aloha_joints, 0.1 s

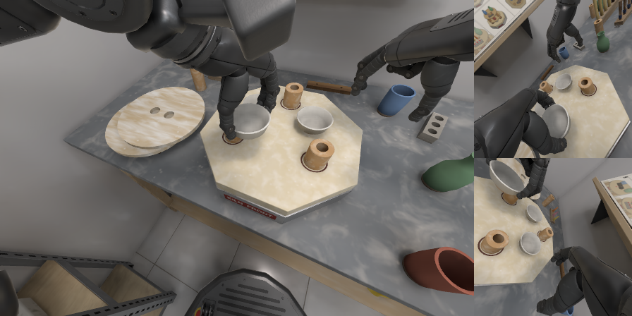R joints 144 55 -95 115 94 -69 13, 535 -178 159, 18 -18 -97, 70 71 0, 81, tips 15 -2 124, 24 95 126, 7 95 126, -10 40 66, -21 39 60. L joints 141 39 -84 121 95 -75 53, 455 47 166, -1 0 -100, -83 57 1, 60, tips 15 -7 124, 23 -83 126, 6 -82 125, -10 -43 56, -22 -41 51. Torso joints 80. Base. Camera 251 16 359, 54 16 -83, 18 -98 -7
[2.462, 0.684, -1.472, 2.110, 1.659, -1.311, 0.922, 0.62, 0.015, -0.007, 0.124, 0.023, -0.083, 0.126, 0.006, -0.082, 0.125, -0.010, -0.043, 0.056, -0.022, -0.041, 0.051, 2.508, 0.954, -1.663, 2.003, 1.637, -1.210, 0.235, 0.85, 0.015, -0.002, 0.124, 0.024, 0.095, 0.126, 0.007, 0.095, 0.126, -0.010, 0.040, 0.066, -0.021, 0.039, 0.060, 0.080, 0.000, 0.000, 0.000]

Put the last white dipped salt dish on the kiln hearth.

[2.387, 0.615, -1.483, 2.134, 1.594, -1.235, 0.898, 0.47, 0.015, -0.019, 0.124, 0.023, -0.077, 0.126, 0.006, -0.074, 0.124, -0.010, -0.043, 0.056, -0.021, -0.041, 0.051, 2.509, 0.954, -1.662, 2.003, 1.638, -1.211, 0.235, 0.84, 0.015, -0.001, 0.124, 0.024, 0.095, 0.126, 0.006, 0.095, 0.126, -0.010, 0.040, 0.066, -0.021, 0.039, 0.060, 0.080, 0.000, 0.000, 0.000]
